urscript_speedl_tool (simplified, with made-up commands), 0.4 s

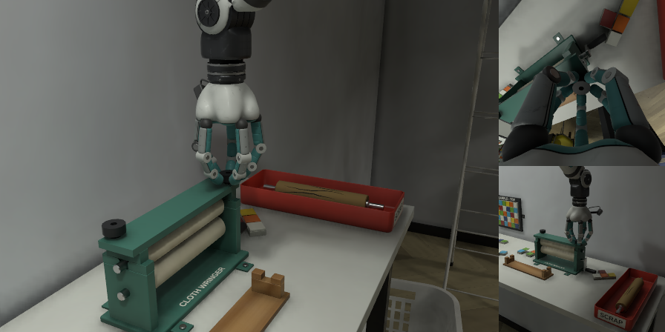R -35 255 735, 0 100 0, 91 0 -41, 27, tips 0 -21 146, 20 -6 146, 13 17 146, -13 17 146, -21 -8 147. Camera 409, 0 32 95, 100 0 0

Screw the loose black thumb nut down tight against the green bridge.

speedl(in_tool([-0.002, -0.001, 0.000, 0.00, 0.01, -1.61]), a=5)
rq_move(202)
set_thumb([0.000, -0.009, 0.000])
set_index([0.008, -0.004, 0.000])
set_middle([0.006, 0.004, 0.000])
set_ring([-0.005, 0.010, -0.001])
set_little([-0.008, -0.003, -0.001])
